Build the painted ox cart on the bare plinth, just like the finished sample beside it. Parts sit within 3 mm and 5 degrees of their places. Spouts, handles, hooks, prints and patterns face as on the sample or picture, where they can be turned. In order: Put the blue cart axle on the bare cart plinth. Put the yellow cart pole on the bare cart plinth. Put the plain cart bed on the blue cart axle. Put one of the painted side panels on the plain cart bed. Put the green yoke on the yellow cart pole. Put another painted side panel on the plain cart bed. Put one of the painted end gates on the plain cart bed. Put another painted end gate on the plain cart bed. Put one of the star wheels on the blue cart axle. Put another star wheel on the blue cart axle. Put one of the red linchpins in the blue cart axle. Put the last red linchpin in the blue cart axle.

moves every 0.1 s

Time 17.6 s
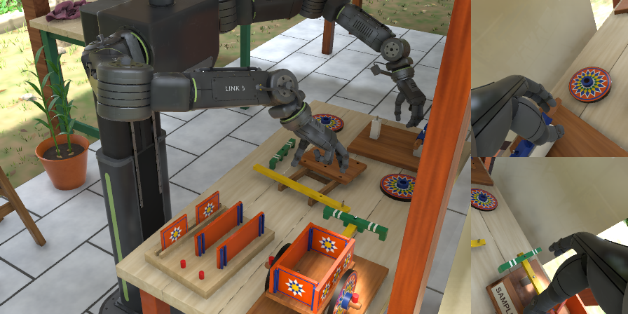C532 R545654485500600500599500485081t513489603i520589604m505590605r491533556l482532550e454598456 L619682582490599496447498584028t512481604i520440605m505440605r491465553l481466548e559614649

L436491466499531504500e498496503
L436494466500532504500r500500501
L436497466500532504500l501500501
L436499466500532504500
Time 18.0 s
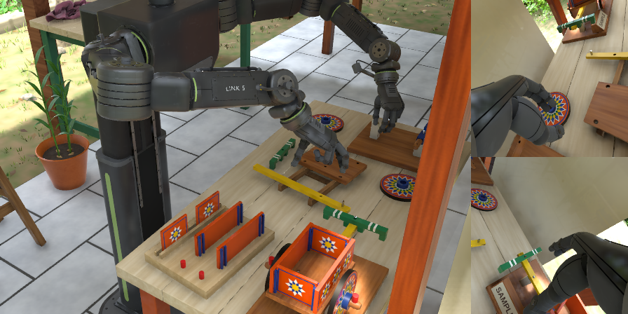C532 R545654485500600500599500485081t513489603i520589604m505590605r491533556l482532550e454597456 L598680571485599501480496598028t512481604i520440605m505440605r491465554l482466549e559613650

L436502466499531505500r500501501
L435507466499531505500l500501501e510504480
L436511466499531504500e511505474
L436516467500532504500e512506469
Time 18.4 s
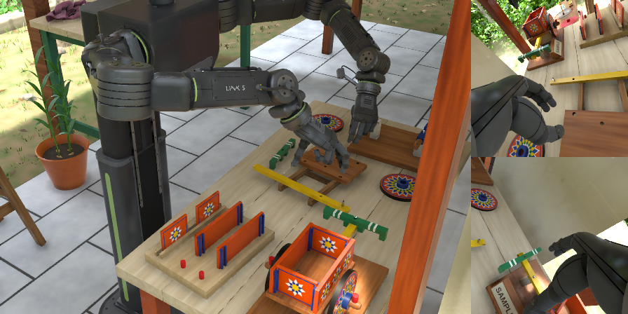C532 R545654485500600500599500485081t513489603i520589604m505590605r491533556l482532550e454597456 L577682560482598506515497599028t512481604i520440605m505440605r491466555l482467550e561614644

L437518467500532504500l501500500e512509465
L437518467499531504500e512512459
L438519467499531504500e511512454
L441521469499529504500
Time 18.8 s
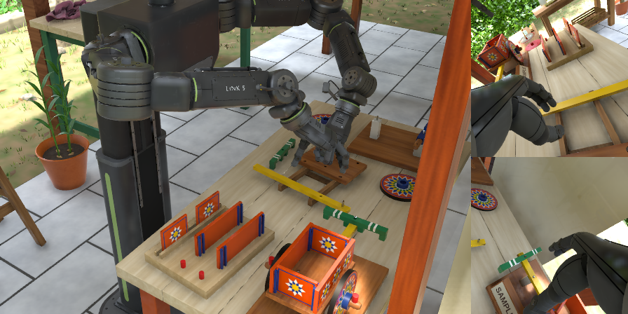C532 R545654485500600500599500485081t513489603i520589604m505590605r491533556l482532550e454597456 L557688549481597513549498587028t512481604i520440605m505440605r491466555l482467550e565617632

L446524472500527504500
L461526480500519503500
L476526488500511502500
L489519496
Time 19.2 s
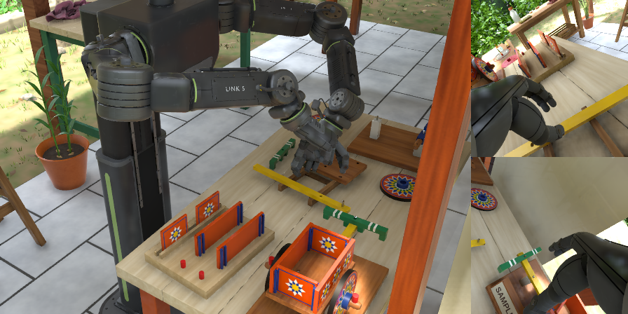C532 R545654485500600500599500485081t513489603i520589604m505590605r491533556l482532550e454597456 L544696543481597517567500575028t512481604i520440605m505440605r491466555l482467550e566623619

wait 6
R499501501
R498501501
L499501500
hold
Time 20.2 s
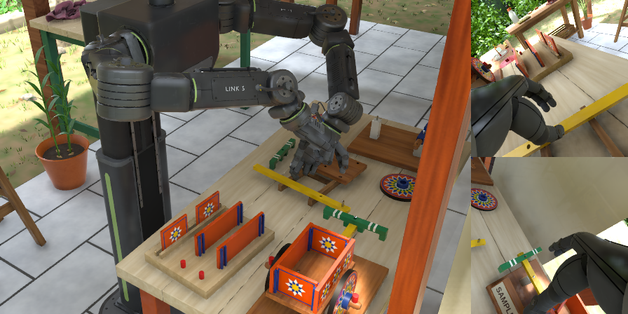C532 R545655485500600500599500485081t513489603i520589604m505590605r491533556l482532550e454598456 L544698543481597517567500574028t512481604i520440605m505440605r491466555l482467550e566625618

R499501501
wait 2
L500508500499500499500
L500517500
L500524500
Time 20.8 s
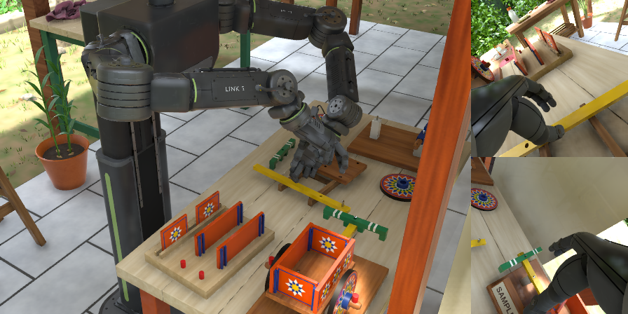C532 R545655485500600500599500485081t513489603i520589604m505590605r491533556l482532550e454598456 L544701543482597516567500574028t512481604i520440605m505440605r491466555l482467550e566626617

L500526501t500499500i500502500m500502500e498512493
L500524501t500496500i500505500m500504500
L500521501
L499514500500500499500i500505500m500504500
